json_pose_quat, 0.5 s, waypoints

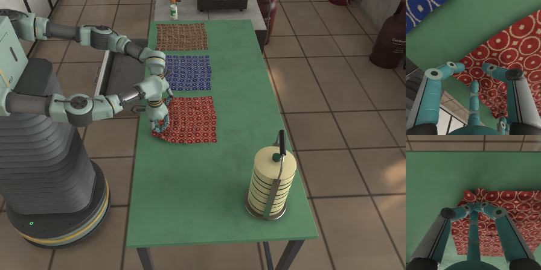R 642 -83 832, 0 0 -100, 50 87 0, 0, tips 0 -6 147, 7 4 147, -6 5 147. L 641 105 816, -1 0 -100, 100 0 -1, 39, tips 0 27 147, 24 -14 147, -25 -12 147. Base. Camera 771 -1046 1847, 4 67 -74, 100 -5 1
{"right": {"position": [0.642, -0.083, 0.832], "rotation": [0.001, 0.257, 0.966, 0.000], "gripper": 0.000, "thumb": [0.000, -0.006, 0.147], "index": [0.007, 0.004, 0.147], "middle": [-0.006, 0.005, 0.147]}, "left": {"position": [0.641, 0.105, 0.816], "rotation": [0.002, -0.708, -0.706, 0.002], "gripper": 0.039, "thumb": [0.000, 0.027, 0.147], "index": [0.024, -0.014, 0.147], "middle": [-0.025, -0.012, 0.147]}, "base": [0.000, 0.000, 0.000]}

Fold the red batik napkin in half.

{"right": {"position": [0.644, -0.096, 0.827], "thumb": [0.000, -0.002, 0.145], "index": [0.002, 0.001, 0.144], "middle": [-0.001, 0.002, 0.144]}, "left": {"position": [0.641, 0.105, 0.815], "gripper": 0.040, "thumb": [0.000, 0.027, 0.146], "index": [0.025, -0.014, 0.147], "middle": [-0.023, -0.014, 0.147]}}
